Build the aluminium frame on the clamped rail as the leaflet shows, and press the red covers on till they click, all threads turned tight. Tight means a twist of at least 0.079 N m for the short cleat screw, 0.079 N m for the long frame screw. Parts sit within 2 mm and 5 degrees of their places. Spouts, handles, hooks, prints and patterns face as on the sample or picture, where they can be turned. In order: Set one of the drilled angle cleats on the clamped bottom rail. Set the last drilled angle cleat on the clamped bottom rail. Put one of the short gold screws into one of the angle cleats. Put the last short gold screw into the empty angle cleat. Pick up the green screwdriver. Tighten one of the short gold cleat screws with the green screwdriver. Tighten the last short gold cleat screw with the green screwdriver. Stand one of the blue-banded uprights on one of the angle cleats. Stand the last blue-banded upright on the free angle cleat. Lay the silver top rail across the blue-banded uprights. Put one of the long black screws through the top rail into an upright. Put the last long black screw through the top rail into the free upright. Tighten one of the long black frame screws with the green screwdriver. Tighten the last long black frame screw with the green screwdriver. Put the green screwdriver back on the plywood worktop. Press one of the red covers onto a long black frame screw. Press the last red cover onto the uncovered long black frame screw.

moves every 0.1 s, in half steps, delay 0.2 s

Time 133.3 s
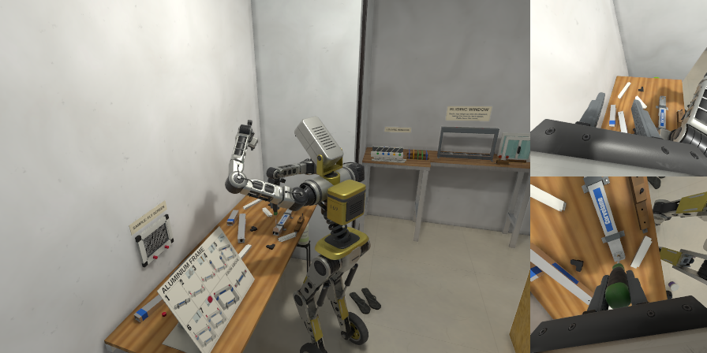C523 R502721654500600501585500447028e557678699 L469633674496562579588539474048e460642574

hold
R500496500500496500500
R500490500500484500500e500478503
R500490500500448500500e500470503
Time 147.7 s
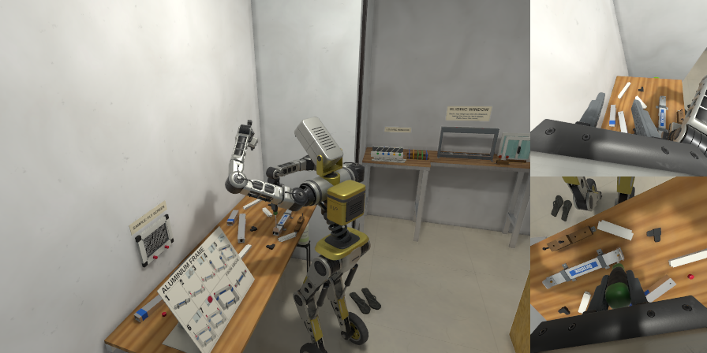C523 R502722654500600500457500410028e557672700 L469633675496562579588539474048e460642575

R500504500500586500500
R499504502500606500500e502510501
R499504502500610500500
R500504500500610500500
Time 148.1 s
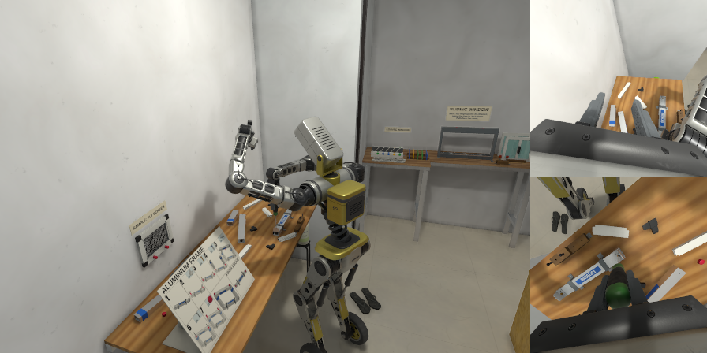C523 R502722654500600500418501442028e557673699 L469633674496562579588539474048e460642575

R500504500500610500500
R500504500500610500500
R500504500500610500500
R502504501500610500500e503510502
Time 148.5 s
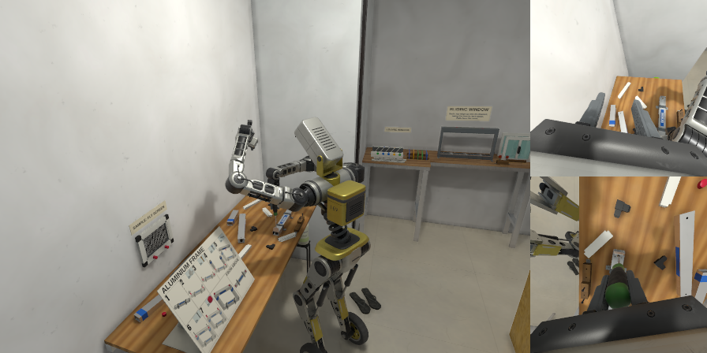C523 R502722654501600500404501529028e557673699 L469633674496562579588539474048e460642575

R502504501499610502500
R500504500500610500500
R500504500500610500500
R500504500500610500500
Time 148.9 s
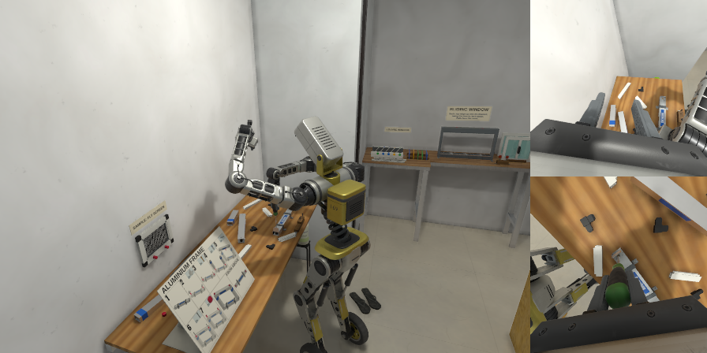C523 R502722654500600500446500584028e557674700 L469633675496562579588539474048e460642574

R500504500500610500500
R500504500500610500500
R500504500500610500500
R500504500500610500500e502510501
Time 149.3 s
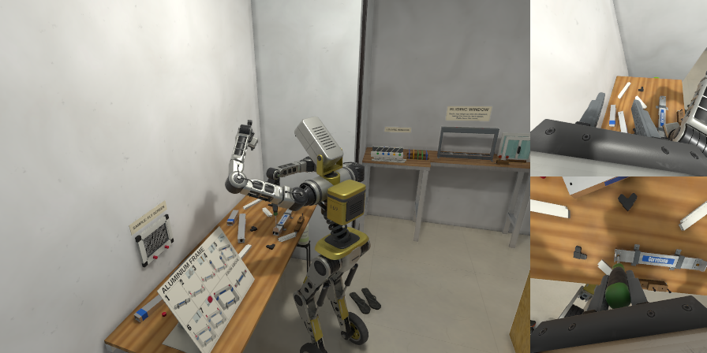C523 R502722654500600500524500597028e558675700 L469633674496562579588539474048e460642574

R500504500500610500500
R500504500500610500500
R500504500500610500500
R500504500500610500500
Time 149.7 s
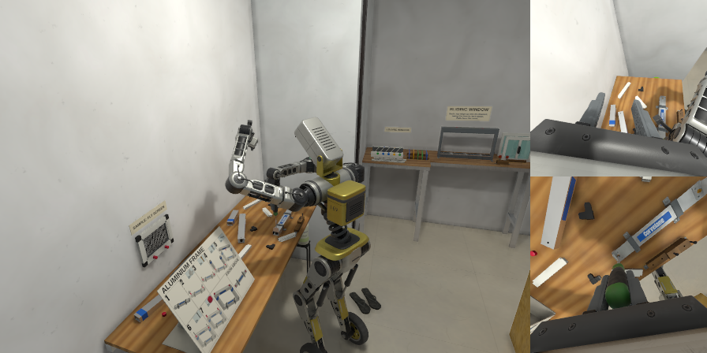C523 R502722654500600500591500541028e558676700 L469633674496562579588539474048e460642575

R500504500500610500500e500516497
R500504500500610500500
R500504500500602500500
R500504500500566500500
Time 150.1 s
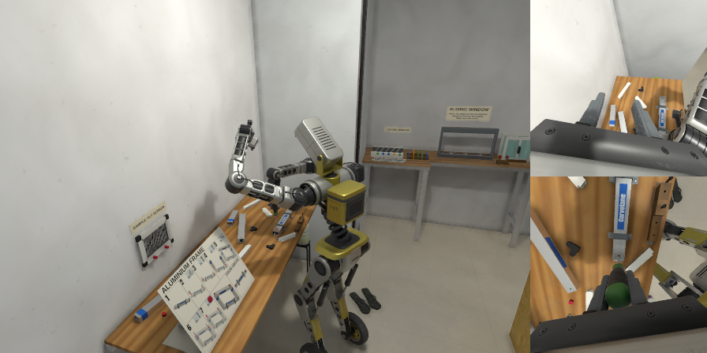C523 R502722654500600500596500472028e557678699 L469632675496562579588539474048e460642574

hold
hold
hold
R500496500500498500500
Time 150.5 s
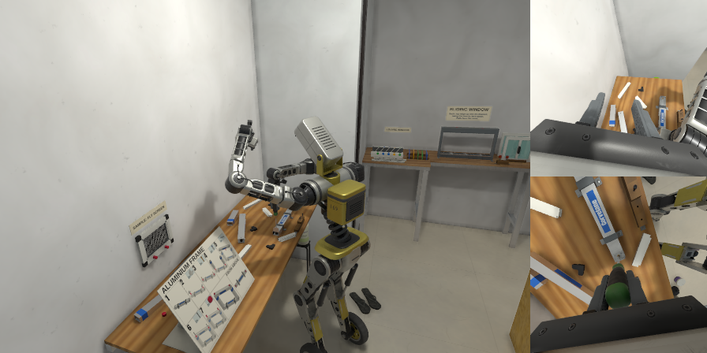C523 R502722654500600500584500446028e557678699 L469633674496562579588539474048e460642574

R500490500500486500500
R500490500500450500500
R500496500500414500500
R499498502500398500500
R499500502500394500500
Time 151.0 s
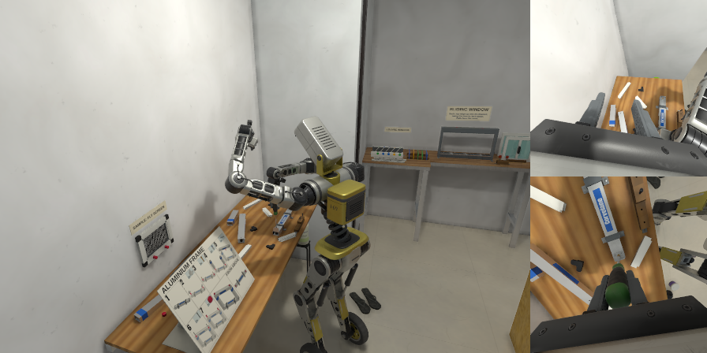C523 R502721654500600500598500479028e557677699 L469633674496562579588539474048e460642574

R500500500500394500500
R500500500500394500500
R500498500500392500500
R500498500500392500500
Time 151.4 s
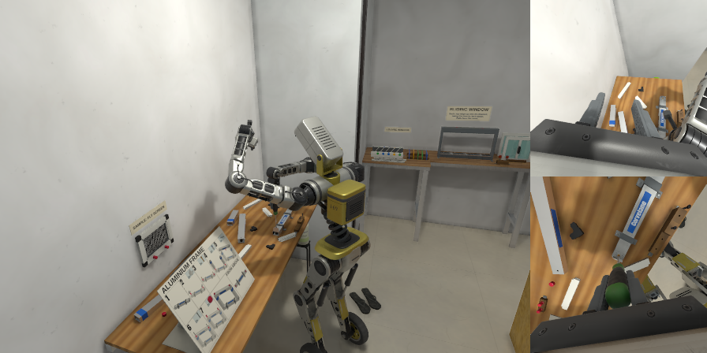C523 R502721654500600500589500546028e557675700 L469633675496562579588539474048e460642574

R500500500500394500500
R499500502500394500500
R499500502500392500500
R500500500500392500500
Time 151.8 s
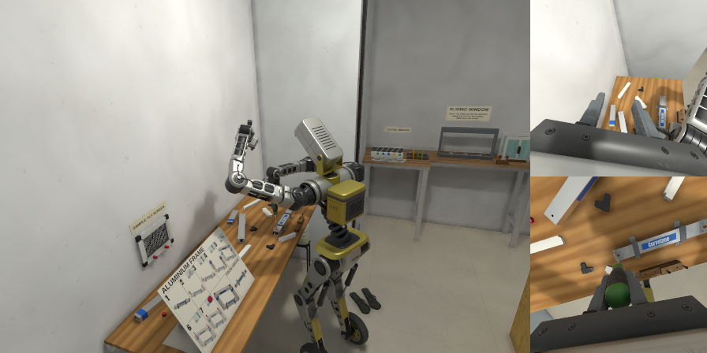C523 R502721654500600500528500596028e557674700 L469633675496562579588539474048e460642574

R500500500500394500500
R500500500500394500500e502502501
R500500500500392500500
R500500497500392500500
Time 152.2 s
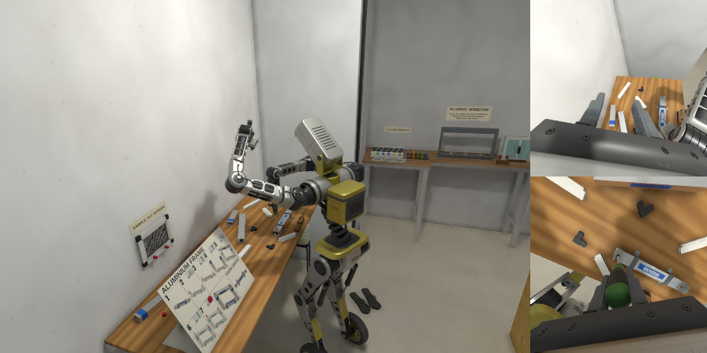C523 R502721654500600500451500587028e557674700 L469633674496562579588539474048e460642574

R500498497500394500500
R500498500500394500500
R500500500500392500500
R500500500500392500500
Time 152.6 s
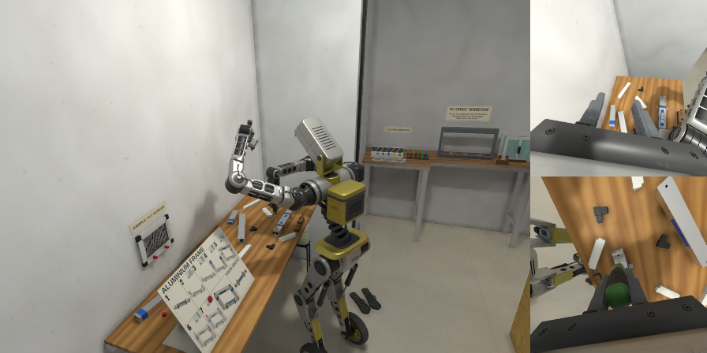C523 R502721654500600500403500525028e557673700 L469633674496562579588539474048e460642574

R500500500500394500500
R500500500500394500500
R500500500501392498500
R500500500501400498500e498504499
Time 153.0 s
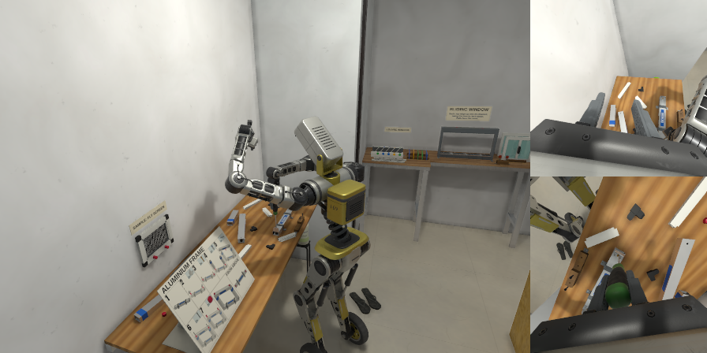C523 R502721654500600500421500439028e558672700 L469633674496562579588539474048e460642574

R500506500500438500500
R500512500500484500500
R500508500500538500500
R500504500500578500500
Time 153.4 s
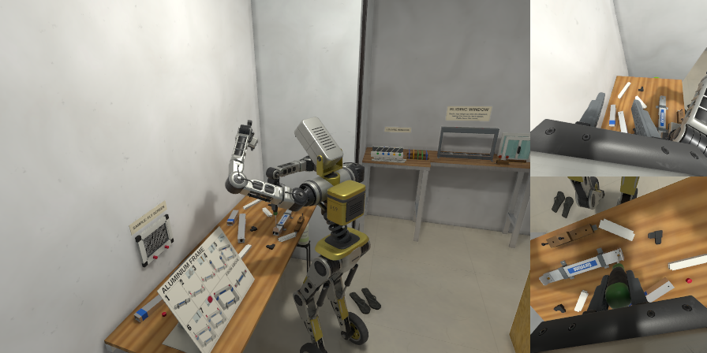C523 R502722654500600500456500410028e557674699 L469633675496562579588539473048e460642575

R500504500500594500500
R500504500500598500500
R500504500500600500500
R500504500500600500500
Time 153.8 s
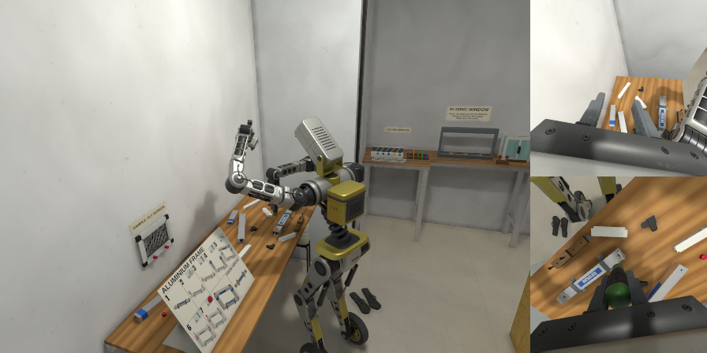C523 R502722654500600500416500445028e557673699 L469633674496562579588539474048e460642575

R500504500500600500500e503510502
R500504500500600500500
R500504500500600500500
R500504500500600500500
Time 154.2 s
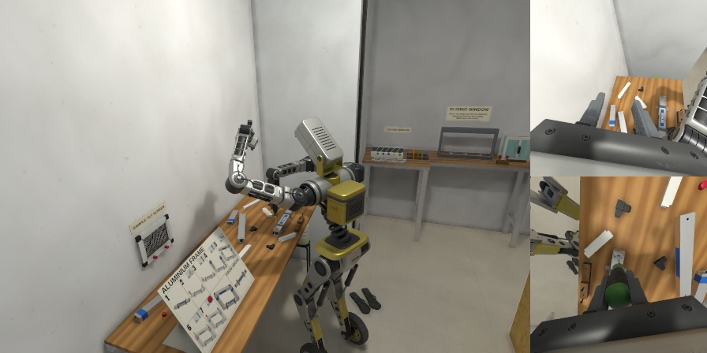C523 R502722654501600500403500525028e557674699 L469633674496562579588539474048e460642575

R500504500500600500500
R500504500500594500500
R500504500500560500500
R500504500500524500500
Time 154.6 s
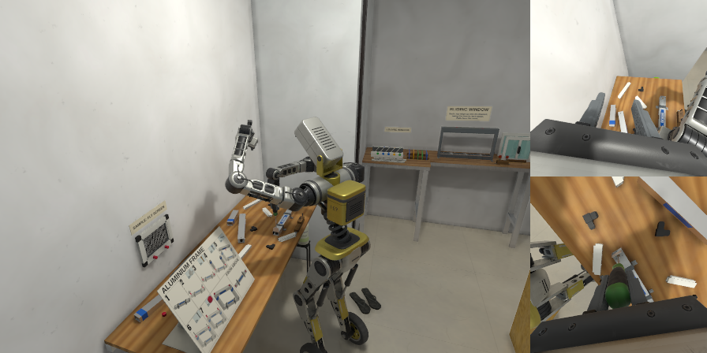C523 R502722654501600500436500577028e557675699 L469633674496562579588539474048e460642575

hold
hold
R500504500499494502500
R500504500499484502500
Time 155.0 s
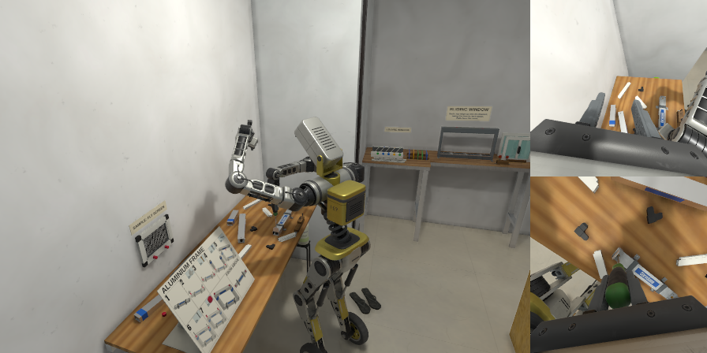C523 R502722654500600500450500587028e557675699 L469633674496562579588539474048e460642575

R500504500500486500500
R500500500
R500496500
R500490500
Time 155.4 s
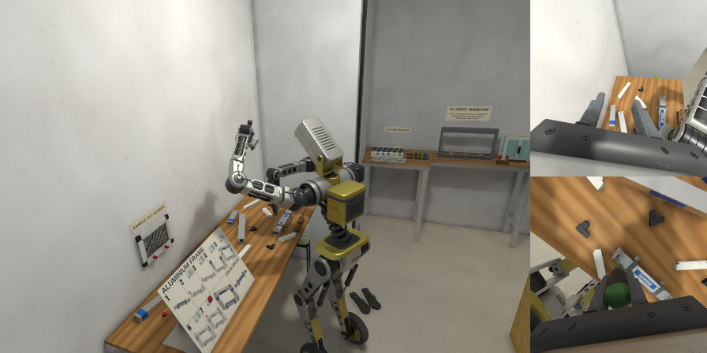C523 R502722654500600500443500582028e557674700 L469633674496562579588539474048e460642575

R500486500e500498500
R500486500e498502499 Le500502500
R500492500
hold
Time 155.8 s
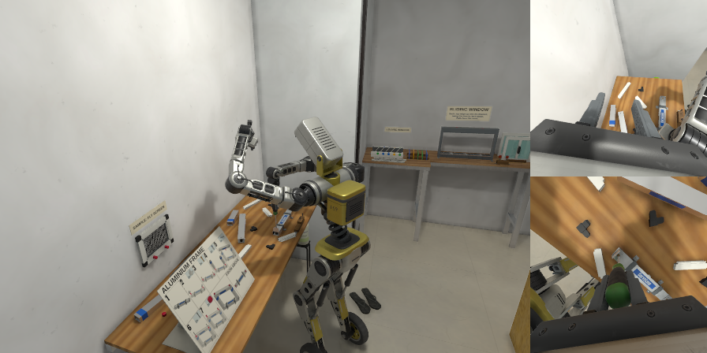C523 R502720654500600500443500582028e557674699 L469633674496562579588539474048e460642575

hold
L500490500
L500478500500500500511
L499474502
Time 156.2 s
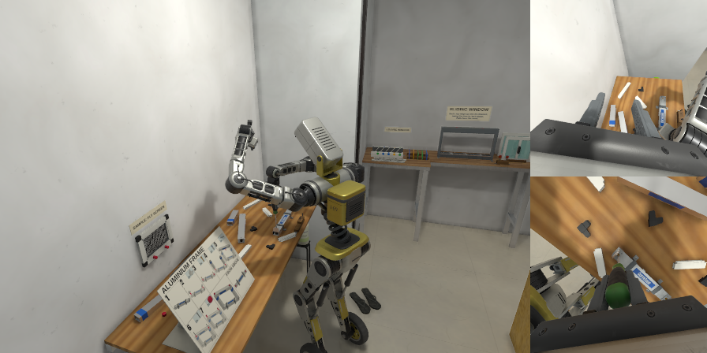C523 R502720654500600500443500582028e557674699 L468632675496562579588539474048e460642575

L495484504
L488512509500500497500
R500500500500498500500 L483544512499498494500
L475572516498496493500e487526487
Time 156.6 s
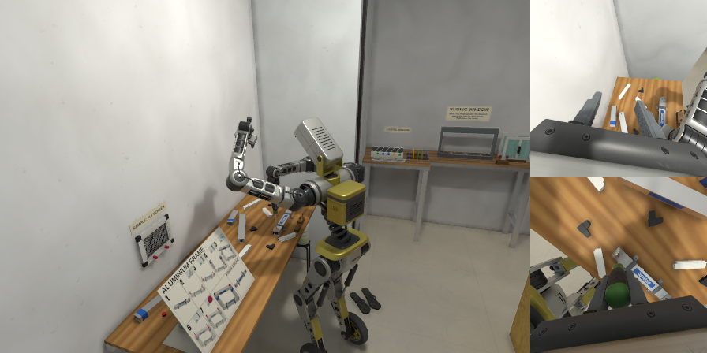C523 R502720654500600500443500582028e557674699 L468628675496562579588539473059e460641577

L471590518496496492500
L471600521496498492500
R500500500 L470604522496498492500
L468602521497498490500
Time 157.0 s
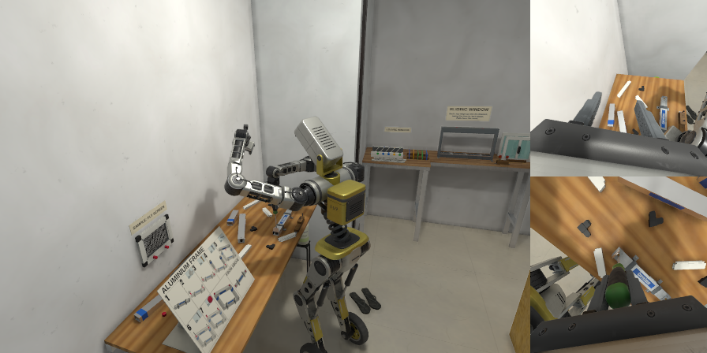C523 R502720654500600500443500582028e557674699 L462645679498563577591533475059e457648574

L468600521497498490500
L468600521496496492500e493528499
L470600522496496492500
L471600521497496490500
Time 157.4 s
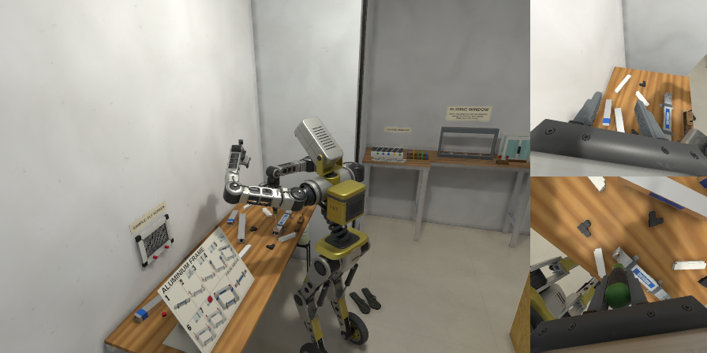C523 R502720654500600500443500582028e557674699 L456667684501565576593526475059e455656574

L468602521497496490500
L468602521496498492500
L470600522496498492500
L470600522497496490500e495528529
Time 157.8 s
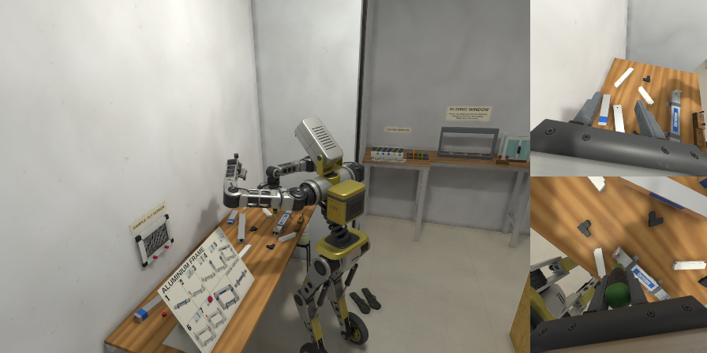C523 R502720654500600500443500582028e557674699 L449690688504567574595519477059e453663577

L468602521497496490500e497526530
L470600520496498492500e497536533
L471600521496498492500e499544540
L470600522498496493500
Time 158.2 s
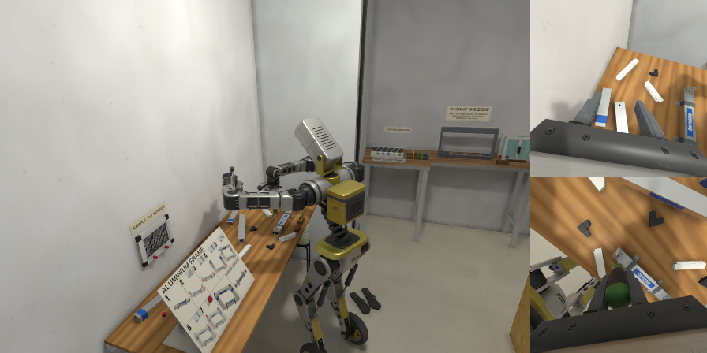C523 R502720654500600500443500582028e557674699 L441715694508569572597511479059e453670584

L468600521498496493500
L468600521497496490500
L471596521497496490500
L477584517498498493500
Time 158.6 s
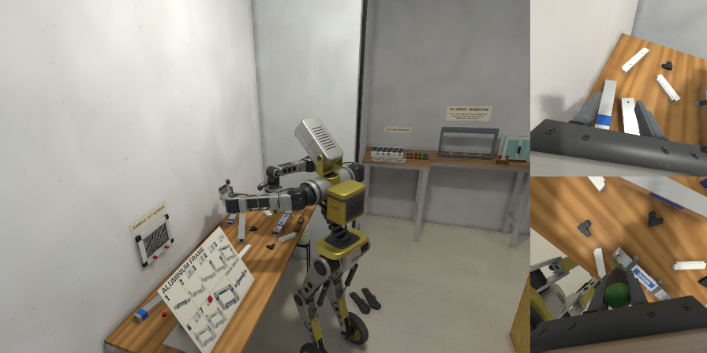C523 R502720654500600500443500582028e557674699 L436734698510570571598505481059e454682594

L483570512498498496500
L489550507
L495532504
L497514500
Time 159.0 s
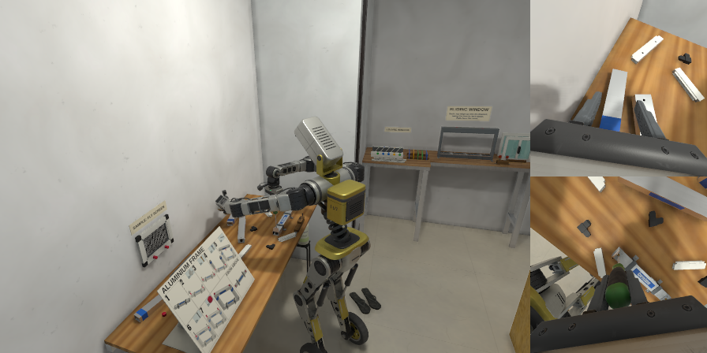C523 R502720654500600500443500582028e557674699 L431751701513571570598500482059e458692603

hold
hold
hold
L500500500
L500502500
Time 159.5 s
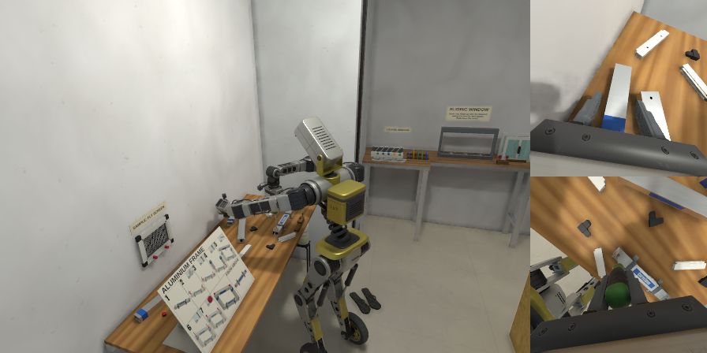C523 R502720654500600500443500582028e557674699 L431754702512571570598500482059e458693604

L500510500
L500520500
L500528500498500499500
L502532501
L500530500
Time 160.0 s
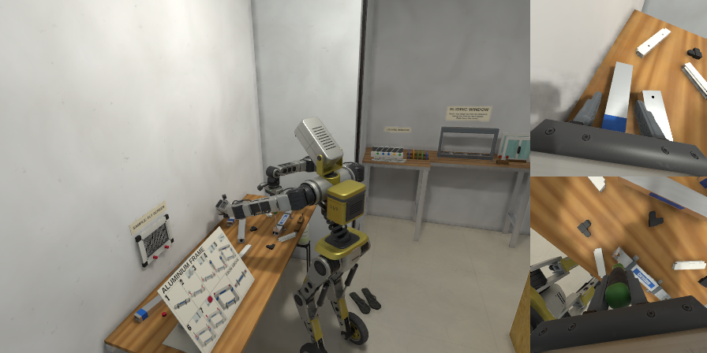C523 R502720654500600500443500582028e557674699 L431757702512571570598500482059e459695605

L500524500
L501514498
hold
L500500500
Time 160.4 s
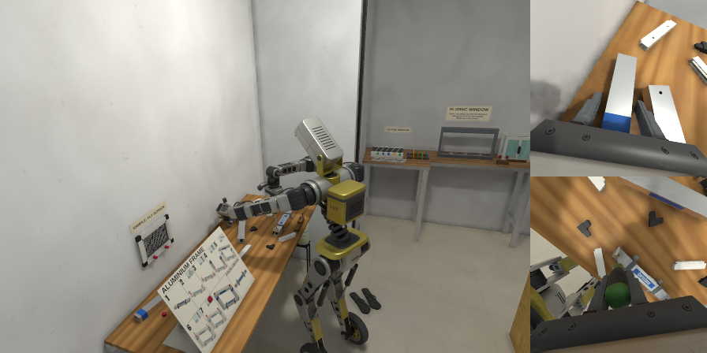C523 R502720654500600500443500582028e557674699 L431763702513571569598499482059e461698607

hold
L500500500500500500460
L500500500500500500460
L500500500500500500460
L500500500500500500490
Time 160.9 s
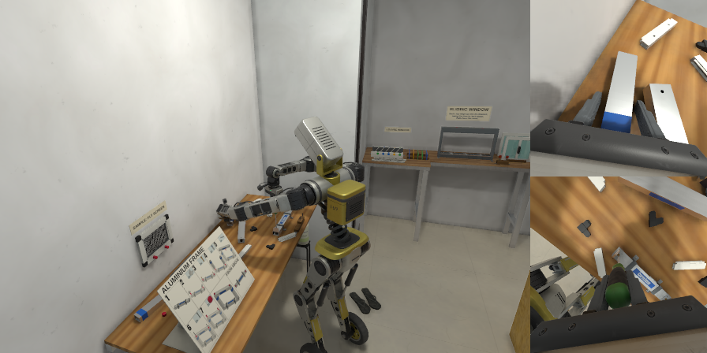C523 R502720654500600500443500582028e557674699 L431763702513571569598500482038e461698607

L500496500500500500490
L500492500500500500490
L499482502
L500472500
L500472500
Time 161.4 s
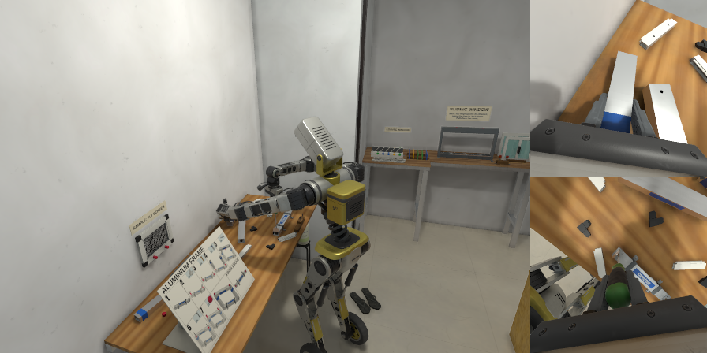C523 R502720654500600500443500582028e557674699 L431762701513571569598500482039e461697607

L500480500
L500488500
hold
L500498500
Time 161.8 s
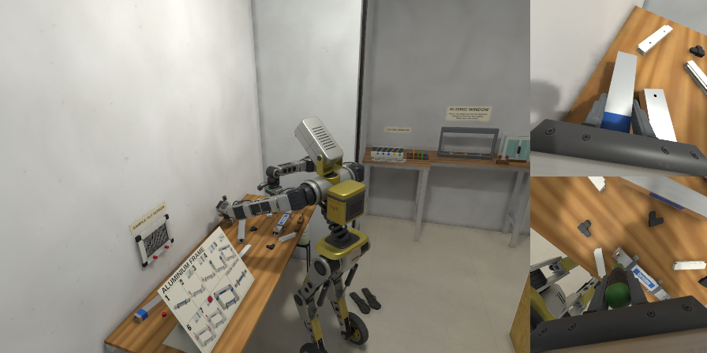C523 R502720654500600500443500582028e557674699 L431757702513571569598500482039e459695605

hold
hold
R500488500
R500474503 L501498498
R501460511499504504500 L503488500502502501500
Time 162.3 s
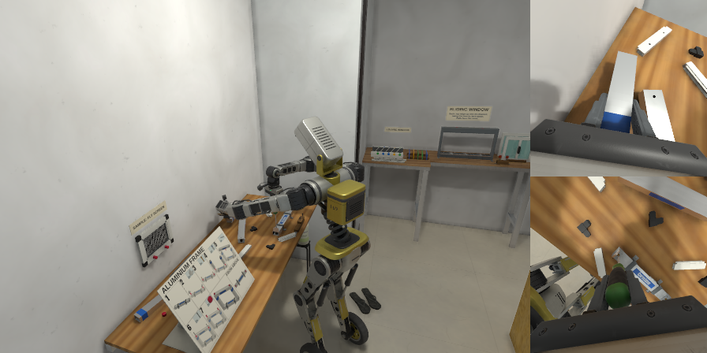C523 R502719654500600500443500582028e557673699 L431757702513571569598500482039e459695605

R505452526500508510500 L504476501502504504500
R508454552498512519500 L516462502503512510500
R511462574498518526500 L529450505502522517500
R512464585498522529500 L536442505503528520500
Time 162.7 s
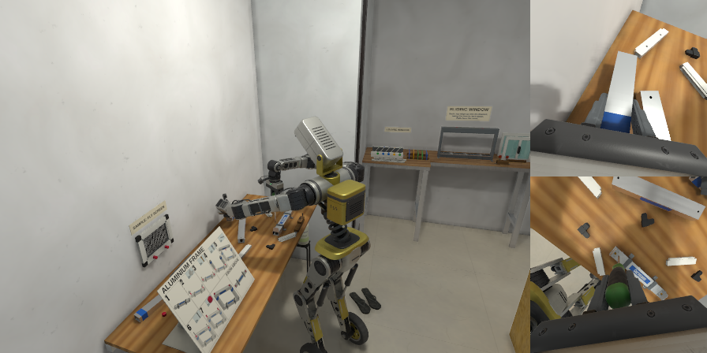C523 R503710660492600499447496585028e562669705 L432752702513571570597503478039e458692603

R513464588500522530500 L539440505503530520500
R511462587498522532500 L539442505504532521500e491464488
R513462588498522532500 L539442505503532522500
R513462591498522532500 L541440506503530522500
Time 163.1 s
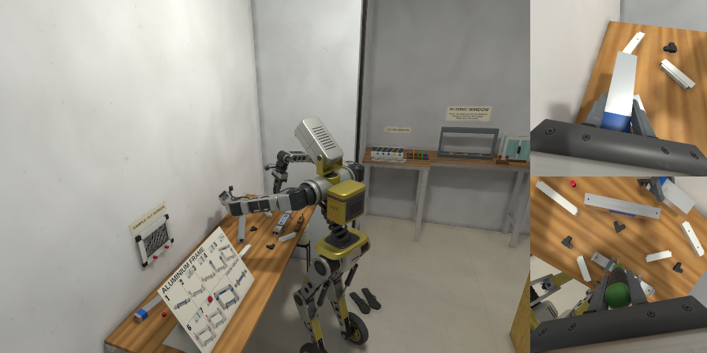C523 R505702679470595501464487592028e579669718 L441740703517572568589519458039e455685600

R513462591498522532500 L541442506504530521500
R513460588498522529500 L539444505504532521500
R513460588498520529500 L538446507504530521500
R513460591498520532500 L538452507504530521500
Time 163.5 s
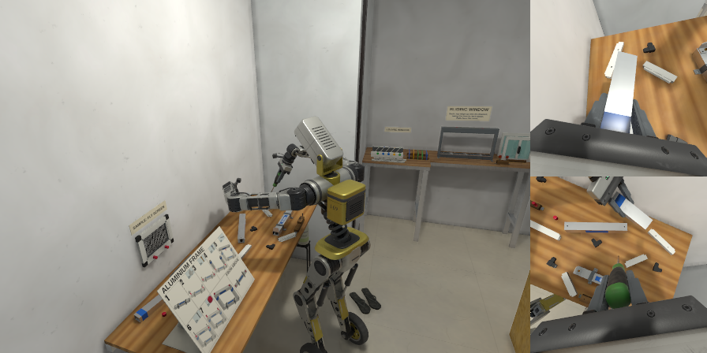C523 R508692701447584507486483597028e597671725 L450726704521573565569535437039e454678599

R515460592498522532500 L539456505504530521500
R516458591498522532500 L539458505506530522500
R515460588498522532500 L538460504506530522500
R514464579499520527500 L538466507504530521500
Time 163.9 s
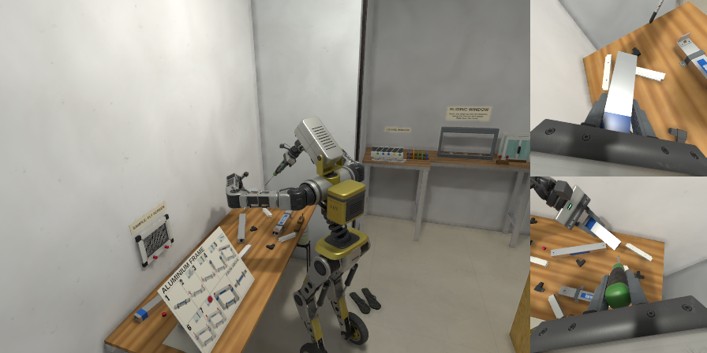C523 R512683721430570516506483598028e612675727 L459717705523575562547548425039e454674599

R513470568500516523500 L538470507504530521500
R508478549499512517500 L538474507506530522500
R504486528500508510500 L539476505508530522500
R501492511501504506500 L538480504508530522500
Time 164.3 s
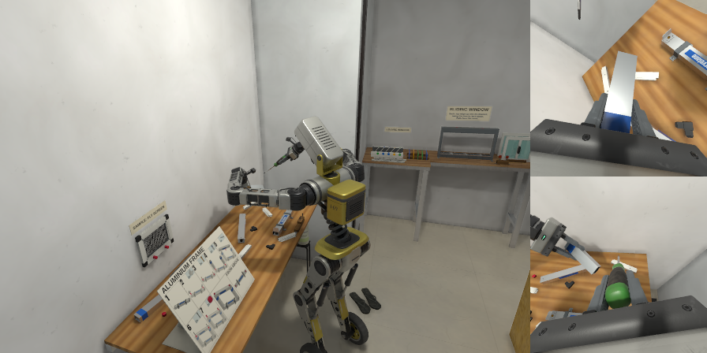C523 R514678734423559524519486597028e621677726 L467710707524577560520556420039e455671602

L536484505507528521500e503486510
Re497504500 L538488507507528521500e503486512
L538492507507530523500
L538496504507530523500
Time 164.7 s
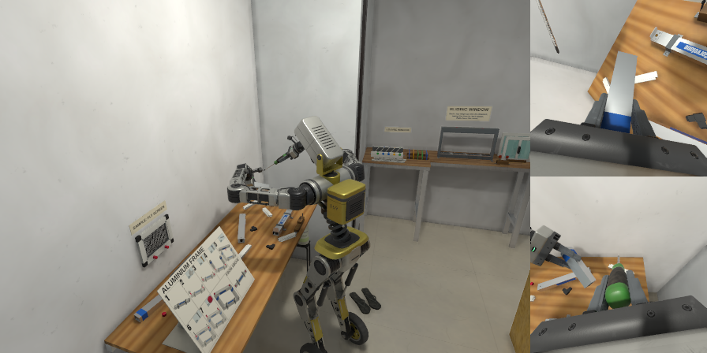C523 R514677735422557525520486597028e622677726 L475708708524577559492562422039e455668604

L538494507508530522500
L539498505508530522500
L538502507510530523500
L538504507511530521500
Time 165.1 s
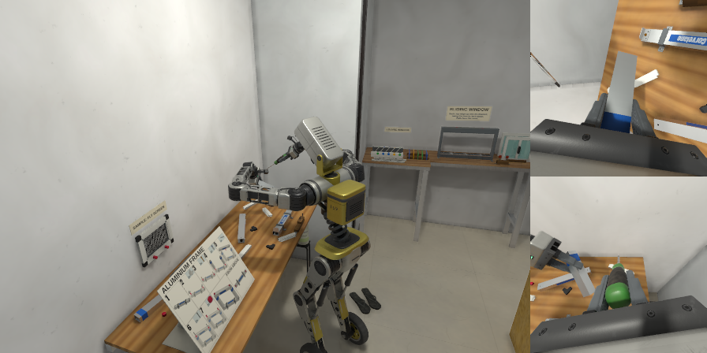C523 R514677735422557525520486597028e621678726 L482707709524578558468563429039e456667606

L538504507510528520500
L538506507508528522500
L538506507510528523500
L539508505511530521500
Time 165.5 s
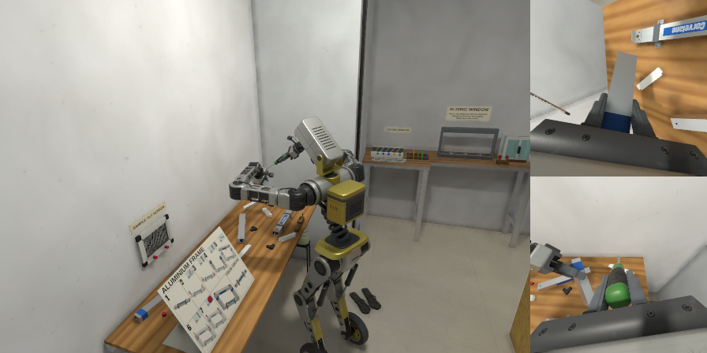C523 R514677735422557525520486597028e621678726 L492708711524578558440559446039e457667609

L536510505511530521500
L538512507510528523500
L538512507510528523500
L538512507513528523500e508492516
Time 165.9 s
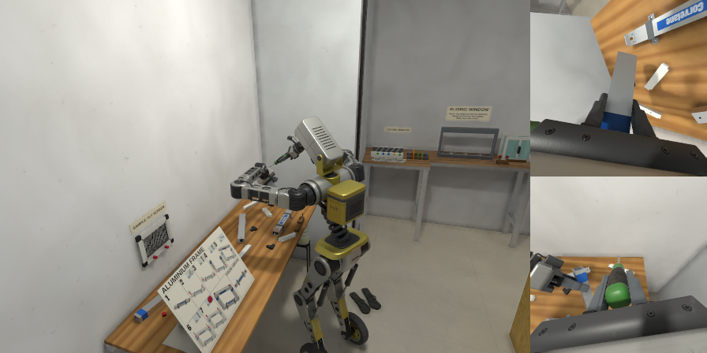C523 R514677735422557525520486597028e621678726 L500711712524577559421551466039e458668613

L538514507514528521500e508494516
L538516507511528521500e506504515
L539518505511528521500e510504520
L538518507513528523500e508504516
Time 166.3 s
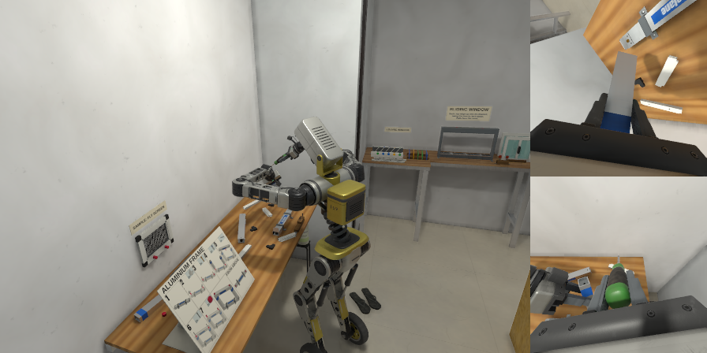C523 R514677735422557525520486597028e621678726 L508714714524575561408538489039e460668617

L538518507513528523500
L538520507513528523500
L538522507513528523500
L538520507514528521500
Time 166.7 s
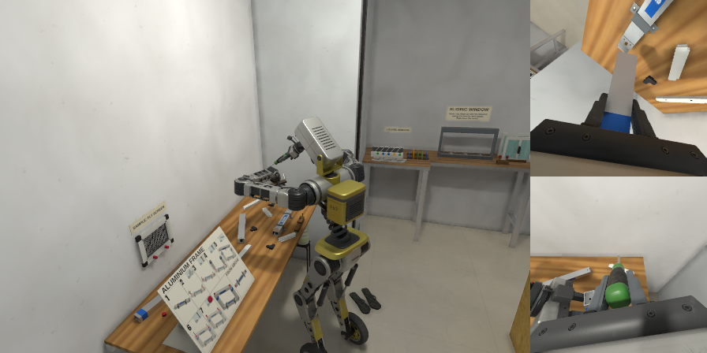C523 R514677735422557525520486597028e621678726 L517719715524573563403521512039e462669621

L538520507514526521500
L536524505513526520500
L535526504511524519500
L519526502506514512500
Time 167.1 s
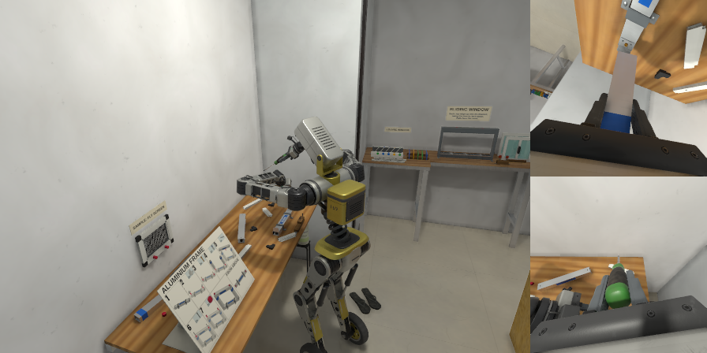C523 R514677735422557525520486597028e621678726 L525724717526571565406504533039e465671626

L507520501
L500512500
L500504500500500500500
hold
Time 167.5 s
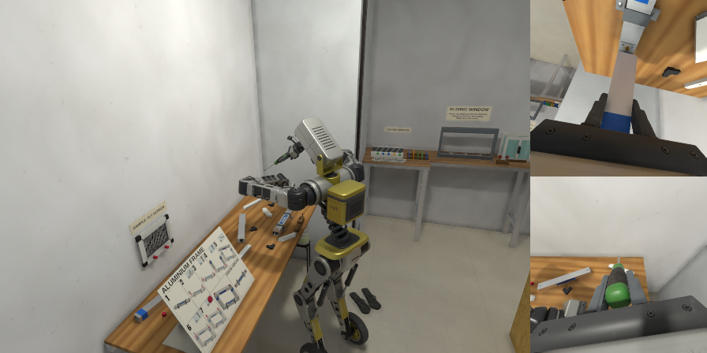C523 R514677735422557525520486597028e621678726 L527728717526571566407500537039e466673628

hold
L501504498
L502508497503500500500
L502512497
L498510499500500500500
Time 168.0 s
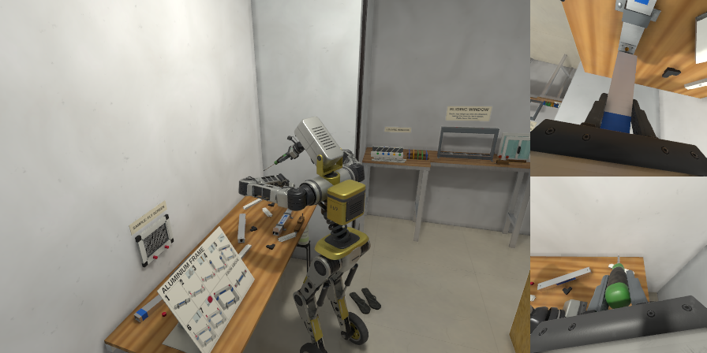C523 R514677735422557525520486597028e621678726 L527728717526571566407500537039e466674627

L498512499
L500514497
L500516497
L498516496
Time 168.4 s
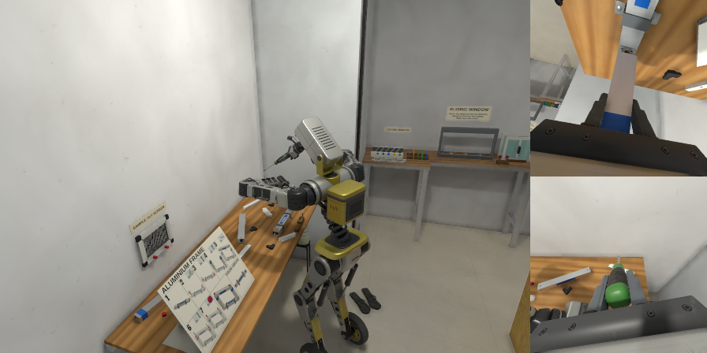C523 R514677735422557525520486597028e621678726 L527731717526570566407500537039e466676627

L500514497
L500512497
L500512500
L500510500
